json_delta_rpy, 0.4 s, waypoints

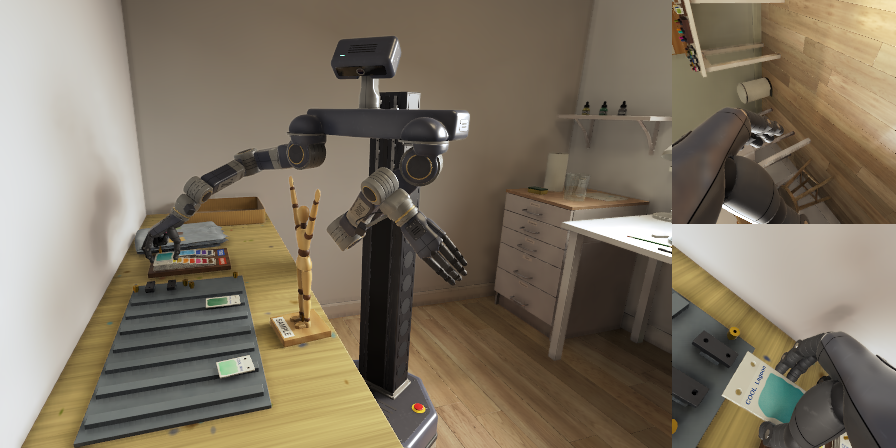R 474 -457 81, 2 -1 -100, 85 -52 2, 51, tips 15 14 125, 24 80 126, 6 80 126, -10 40 62, -22 39 56. L 199 341 186, -70 29 -65, -58 -76 29, 96, tips 15 12 123, 21 -106 124, 4 -106 125, -13 -107 122, -28 -104 102. Base. Camera 1054 718 533, -74 -61 -27, -64 77 1

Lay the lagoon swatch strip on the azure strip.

{"right": {"position": {"x": -44.8, "y": -62.0, "z": 0.1}, "rotation": {"roll": -0.3, "pitch": -0.1, "yaw": -44.3}, "grip": 0.38, "thumb": {"thumb_x": 0.1, "thumb_y": 3.3, "thumb_z": -0.2}, "index": {"index_x": -0.2, "index_y": -2.1, "index_z": -0.1}, "middle": {"middle_x": 0.0, "middle_y": -2.0, "middle_z": -0.2}, "ring": {"ring_x": -0.1, "ring_y": 0.1, "ring_z": -0.2}, "little": {"little_x": 0.2, "little_y": 0.0, "little_z": 0.0}}, "left": {"position": {"x": 0.4, "y": 0.3, "z": -0.2}, "rotation": {"roll": -0.2, "pitch": -0.1, "yaw": -0.2}}, "base": {"forward": 0.3, "left": 0.5, "turn_left": 0.0}}
